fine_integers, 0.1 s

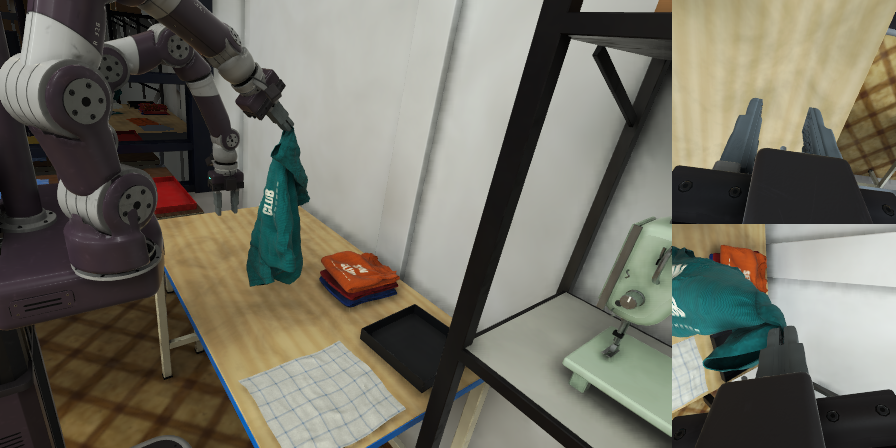R 443 -22 539, 72 14 -67, 65 18 74, 2. L 405 259 217, 1 0 -100, -100 0 -1, 40. Base. Camera 8 -829 711, 55 73 -41, 82 -56 11
44285,-2176,53852,15217,19499,8267,224,40517,25861,21711,-22152,22215,-102,3993,0,0,0

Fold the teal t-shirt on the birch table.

44213,-2174,53705,13826,20203,7707,21,40508,25859,21716,-22152,22215,-103,3993,-7,1,1
